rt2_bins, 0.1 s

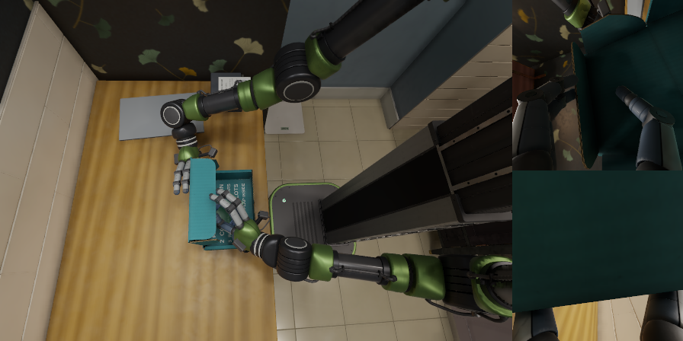R 551 -1 982, -9 100 2, 20 0 98, 126, tips 0 -74 145, 12 73 147, -12 75 146. L 485 37 1042, 70 -71 8, 34 24 -91, 54, tips 0 36 145, 12 -36 146, -12 -36 147. Base. Camera 429 175 1675, -8 -33 -94, -100 5 7

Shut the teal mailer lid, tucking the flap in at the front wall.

0 128 128 128 128 128 128 0 128 128 128 128 128 128 128 128 128 122 131 134 123 135 123 129 128 129 128 128 126 128 128 126 127 128 128 128
